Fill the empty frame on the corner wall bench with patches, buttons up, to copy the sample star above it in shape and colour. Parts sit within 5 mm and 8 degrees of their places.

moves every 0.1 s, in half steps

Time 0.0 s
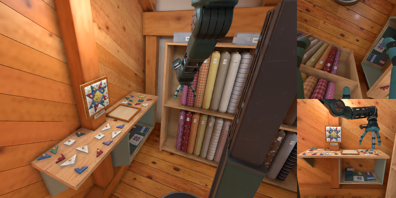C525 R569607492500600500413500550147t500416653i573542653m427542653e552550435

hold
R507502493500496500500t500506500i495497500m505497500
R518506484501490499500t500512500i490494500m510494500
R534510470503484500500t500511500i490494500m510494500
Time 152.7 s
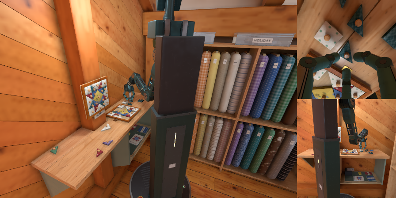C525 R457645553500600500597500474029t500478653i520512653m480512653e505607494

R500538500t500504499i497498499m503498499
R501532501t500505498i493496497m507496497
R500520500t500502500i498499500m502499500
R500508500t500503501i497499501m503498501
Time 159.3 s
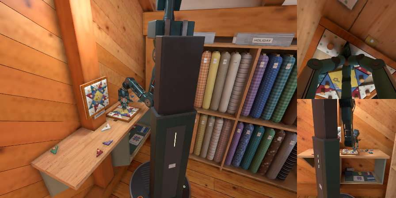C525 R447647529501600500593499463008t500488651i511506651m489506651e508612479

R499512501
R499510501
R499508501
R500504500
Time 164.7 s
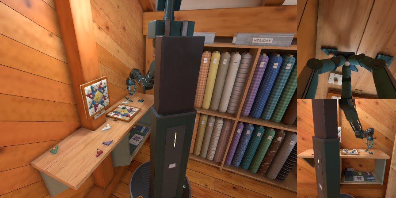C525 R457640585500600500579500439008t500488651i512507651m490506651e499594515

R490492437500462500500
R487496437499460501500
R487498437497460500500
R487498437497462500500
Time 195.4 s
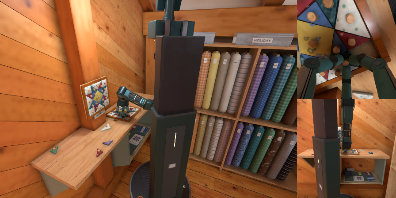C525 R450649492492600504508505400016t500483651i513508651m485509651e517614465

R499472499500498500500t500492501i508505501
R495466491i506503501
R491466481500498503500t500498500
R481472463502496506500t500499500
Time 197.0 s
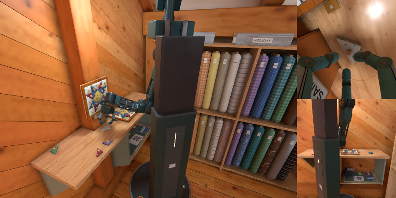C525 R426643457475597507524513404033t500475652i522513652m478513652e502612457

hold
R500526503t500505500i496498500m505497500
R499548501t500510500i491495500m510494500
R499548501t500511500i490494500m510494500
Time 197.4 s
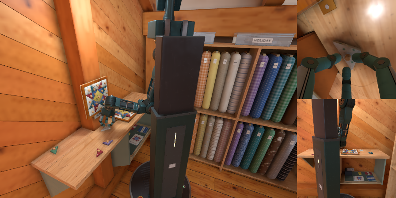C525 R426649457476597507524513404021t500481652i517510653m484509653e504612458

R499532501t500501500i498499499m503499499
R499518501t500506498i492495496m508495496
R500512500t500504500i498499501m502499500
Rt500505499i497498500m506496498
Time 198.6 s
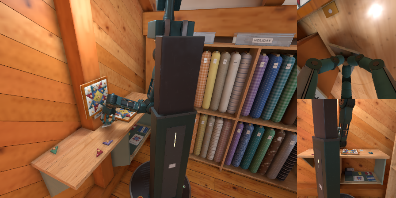C525 R428644459475597507524513404008t500486652i509505650m489506651e505612458

R537476548501504501500i492496496
R547484568500506500500t500508496
R552484583500506500500
R548486591500506500500
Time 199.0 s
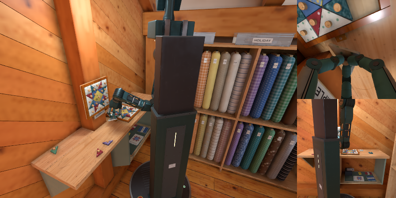C525 R437640474475597507520513403008t500486652i509505650m489506651e513614463

R544490595501506499500t500509495i490495494m512493492
R538492597501506499500t500508496i492496495m511494494
R532494600503506500500t500509496i490495495m512493493
R519496600501506501500t500510495i489494493m514492492
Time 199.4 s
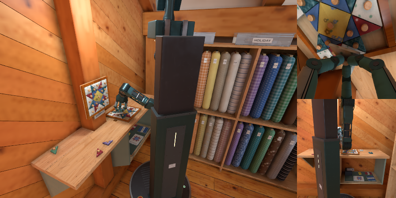C525 R445639494476597509516513402008t500486652i509505650m489506651e520615465

R502500599501506501500t500512494i487493492m516491490
R469504592501506499500
R441506579501506499500
R432506562
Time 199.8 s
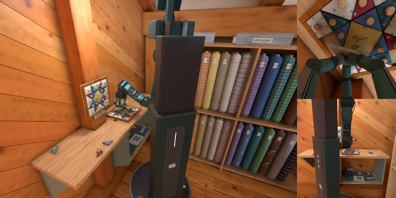C525 R438640512476597509512512401007t500486652i509505650m489506651e512614468

R440508547503504500500
R457506533
R473502521
R490500509500500500500t500509495i490494494m513493492
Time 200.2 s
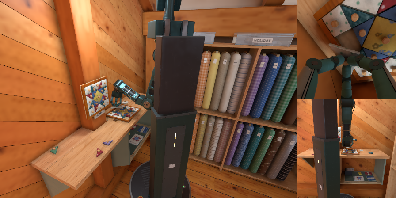C525 R430641519476597510511513401008t500486652i509505650m489506651e503612473

Rt500507496i492496495m510494494
R500500500
hold
R500502500
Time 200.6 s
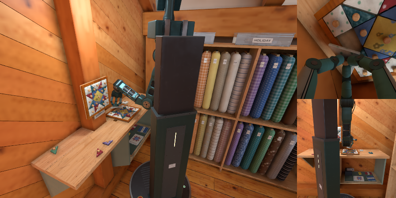C525 R430641519476597510511513401008t500486651i509505649m489506651e502612473

R503518497500502500500
R504534496500504500500
R504536496
R501528499
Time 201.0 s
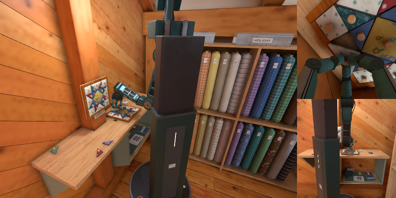C525 R430647518477597510509513401008t500486651i509505649m489506651e504612472

R499518499
R497512500
R497510500
R499508499
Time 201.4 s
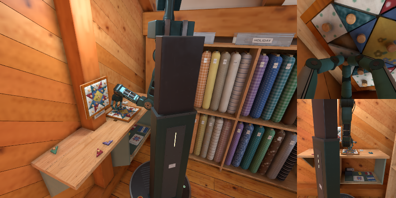C525 R430650518477597510509513401008t500486651i509505649m489506651e505612472

hold
R501502499
hold
hold
R500500500500502500500t500506498i494497497m508495496
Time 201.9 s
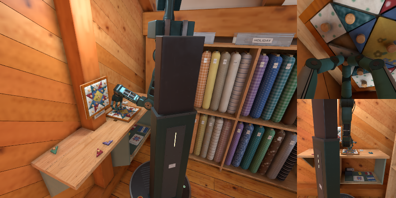C525 R430650518477597510509513401008t500486651i509505649m489506651e505612472

R500498500500504500500t500502499i498499499m503498499
R500498500500502500500t500499500i501500500m499500500
R500498500500498500500t500499500m499501500
R500494500t500498500i501501500m498501500
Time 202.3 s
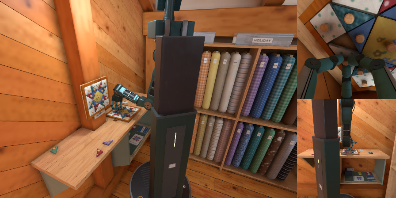C525 R430650518477597511508513401011t500484652i510506650m488507652e505612472

R500490500t500498500i502501500
R500480500t500494500i506503501m494504500
R500472503t500492500i509505502m492505500
R502466511i509505502
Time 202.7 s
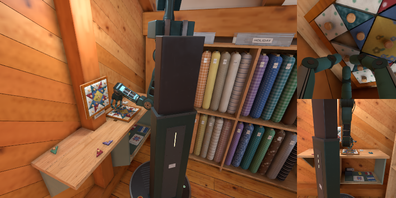C525 R430646518477597511509513401022t500478652i515509650m483510652e504612472

R504466523499498496500m495503501
R512472543498496491500i504502501
R517484565496494490500
R523490586494492487500
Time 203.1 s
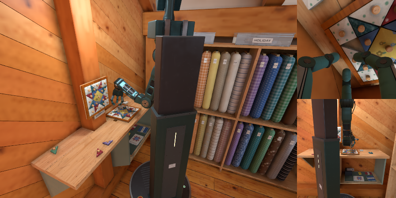C525 R432640527481598508512511401033t500475652i521512652m478513653e500611476

R529494602494490484500t500499501
R532504608494488481500
R533514607495488483500
R530516594495490486500
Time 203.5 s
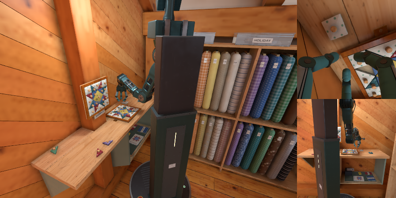C525 R439641548493600502521504402034t500474653i522513652m478513653e494606489

R525516577497492487500
R518512554499494490500
R511508533500496494500
R506502516
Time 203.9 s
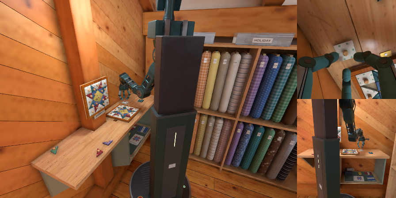C525 R443644561500600500526500403034t500474653i522513652m478513653e492602497

R501500504
hold
hold
hold
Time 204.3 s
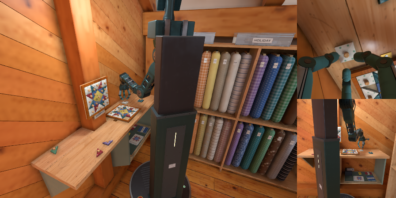C525 R443644561500600500526500403034t500474653i522513652m478513653e492602497

R500520500t500504500i498499501m503498500
R500536500t500509500i494496501m508495500
R501540499t500513500i490494500m511494500
R500532500t500503499i497498499m503498499
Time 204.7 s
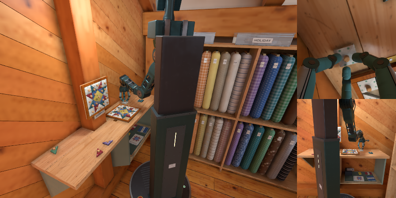C525 R443649561500600500526500403020t500482653i517510653m484509653e492602497

R500520500t500507497i490494496m509495496
R500510500t500503500i496498500m503498500
Rt500505499i494497498m506497498
Rt500508496i490494494m511494494
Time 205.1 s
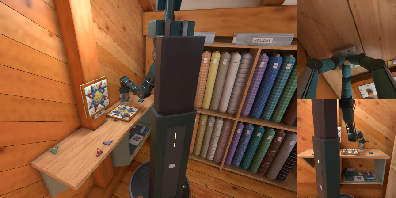C525 R443652561500600501526501403010t500487652i512507652m489507652e493603496

R500506500t500513493i484491489m516491489
R500502500
R501490499i485491491
R501476499t500511494
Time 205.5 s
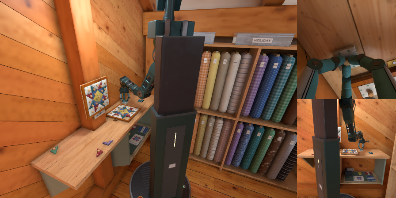C525 R443651561500600500526500403008t500488651i511506651m490506651e493603496

R502460490m515492491
R503452479
R507460459
R509472441
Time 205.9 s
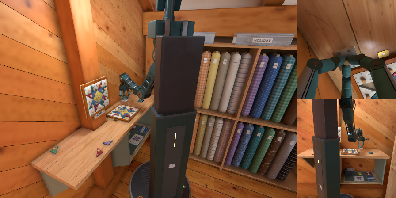C525 R444643557500600501526501403008t500488651i511506651m490506651e493604494

R514482419499498499500
R516484400
R518488393500498500500
R519494392500498500500
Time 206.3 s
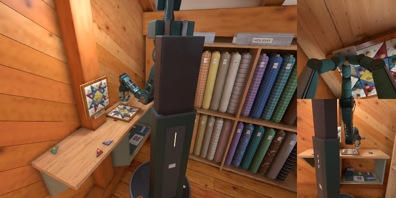C525 R447639538500600501527501404008t500488651i511506651m490506651e499609483

R521496394499498499500
R521498394499496499500
R521500394
R521502394497498500500
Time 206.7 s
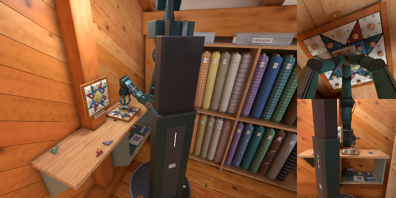C525 R452639515500600502529502404008t500488651i511506651m490506651e509613472

R521504394497498500500
R521508396497496500500
R520510408
R517510426
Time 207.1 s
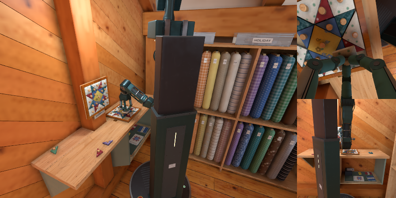C525 R456640494500600501531501405008t500488651i511506651m490506651e518615465

R512508447
R508506466499498499500
R502504485
R500502494
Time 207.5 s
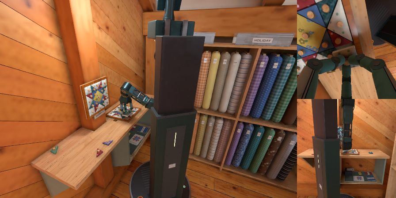C525 R458641486500600501532501405008t500488651i511506651m490506651e522615465

hold
hold
R500516500
R499532499
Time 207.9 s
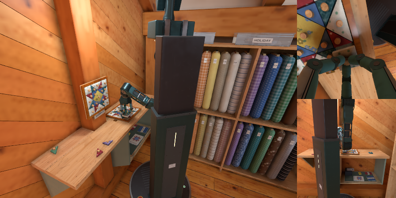C525 R458643486500600500532500405008t500488651i511506651m490506651e522615465

R499536499
R500528500
R500518500499500501500
R500512500
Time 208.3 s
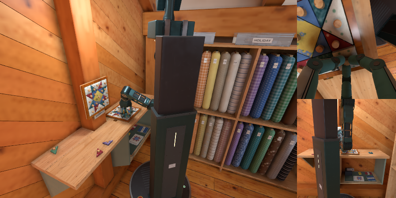C525 R458649486500600500532500405008t500488651i511506651m490506651e525615464

R500508500
R500508500
hold
R500502500
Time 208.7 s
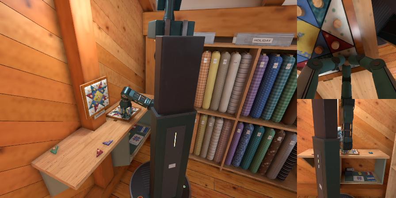C525 R458650486500600500532500405008t500488651i511507651m490506651e525615464

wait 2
R500500500500502500500t500506497i492496496m508496496
Rt500499500i499500500m501500500
Ri501500500m499500500
R500498500500498500500t500499500i501501500m499501500
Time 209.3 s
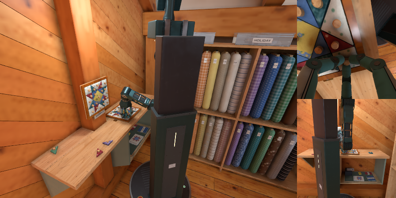C525 R458650486500600500531500405011t500486651i513507652m488507652e525615464

R500498500t500498500i502501500m498501500
R500496500t500497500i502501500m498501500
R500484500t500490500i508505500m491505500
R499472499t500491501
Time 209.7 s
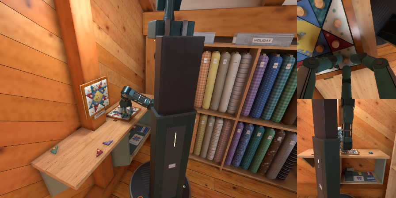C525 R458647486500600500532500405022t500480652i517510651m484509652e525615464

R495464491500498500500t500493501i507504501m492504501
R488466481500496500500
R477472462500494503500
R465482443500490503500t500499500
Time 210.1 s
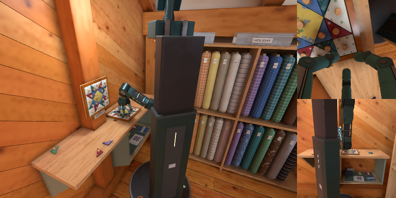C525 R454641480498600500535501406033t500475652i522513652m478513652e520615465

R452486422498486504500
R446490406498484504500
R442496399497484505500
R444500397497484505500
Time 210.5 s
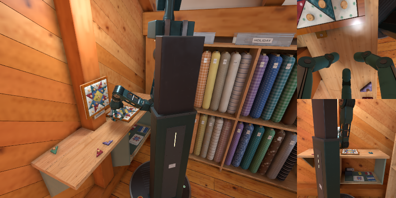C525 R443640461495600499545501411034t500475652i522513652m478513652e511614462

R447502395498486504500
R450502392498488504500
R454504391498488504500
R459502390497490503500
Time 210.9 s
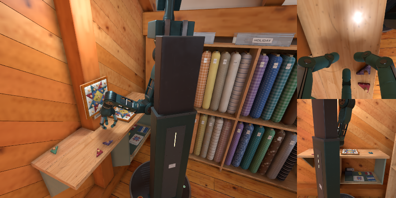C525 R433640438493600499553503415034t500475652i522513652m478513652e500611453

R464502390497492500500
R469504389
R479508385499498499500
R490512389502502496500
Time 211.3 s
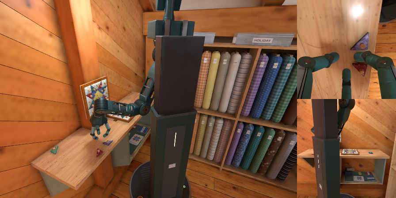C525 R427641414494600498555502417034t500475652i522513652m478513652e491605441

R503514401502506493500
R514512419501510492500
R513508443500508494500
R511504464500506494500
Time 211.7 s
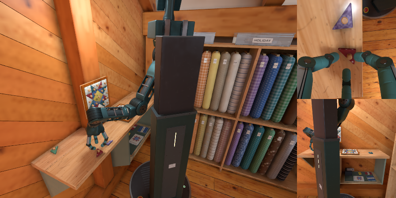C525 R429644399499600500550501414034t500475652i522513652m478513652e486598429

R507502483
hold
hold
hold
R499518501t500505500i495497500m505497500
